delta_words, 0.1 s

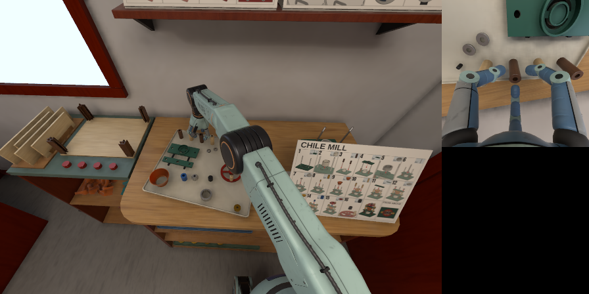R -101 641 606, -5 99 12, -71 -13 69, 40, tips 0 -28 146, 24 14 146, -25 14 146. Base. Camera 701, 0 77 63, 100 0 0

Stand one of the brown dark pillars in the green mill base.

R right 0 close 7t500501500i499499500m502499500
